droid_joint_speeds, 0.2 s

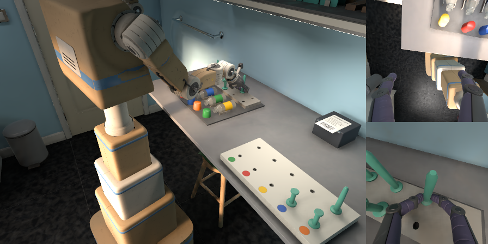R joints 33 -10 -7 56 7 -44 84, 632 -157 42, 70 10 -71, 14 -99 0, 12, tips 0 -14 146, 0 14 147. L joints 104 33 -95 137 -84 10 -76, 272 216 200, 0 0 -100, 0 -100 0, 126, tips 0 75 146, 0 -74 147. Torso joints 651. Base. Camera -325 -910 671, 49 66 -57, 78 -62 -4

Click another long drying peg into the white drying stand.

[-0.04, 0.00, -0.03, 0.28, 0.05, -0.24, -0.04, 1.00, 0.000, 0.007, -0.003, 0.000, -0.013, -0.006, 0.00, 0.00, 0.00, 0.01, 0.00, 0.00, 0.01, 0.00, 0.000, 0.000, 0.000, 0.000, 0.000, 0.000, 0.000, 0.000, 0.000, 0.00]
